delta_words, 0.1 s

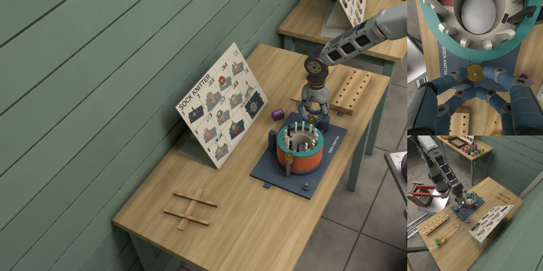R 279 1204 1208, 0 100 0, -90 0 44, 21, tips 17 -18 146, 18 19 146, -18 5 141, -18 -4 141. Camera 1335, -7 72 69, 99 10 0

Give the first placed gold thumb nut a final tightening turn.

R right 1 up 1 cw 4 close 15t501531484i499458475m500473482r500526482
